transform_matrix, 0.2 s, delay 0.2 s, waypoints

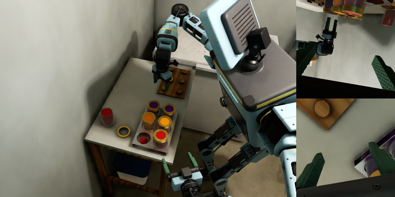R 371 -293 126, 1 -1 -100, -45 89 -1, 80. L 443 198 193, 2 -98 -20, 100 2 0, 100. Base. Camera 666 602 1054, -16 -65 -74, -97 23 1
right matrix: -0.892 -0.451 0.011 0.371 -0.451 0.892 -0.006 -0.293 -0.007 -0.010 -1.000 0.126; gripper: 0.080
left matrix: -0.001 1.000 0.022 0.443 0.197 0.022 -0.980 0.198 -0.980 0.003 -0.197 0.193; gripper: 0.100
base: 0.000 0.000 0.000

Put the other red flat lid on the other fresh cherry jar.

right matrix: -0.838 -0.546 0.004 0.316 -0.546 0.838 -0.012 -0.393 0.004 -0.012 -1.000 0.106
left matrix: -0.001 1.000 0.022 0.443 0.197 0.022 -0.980 0.199 -0.980 0.004 -0.197 0.194
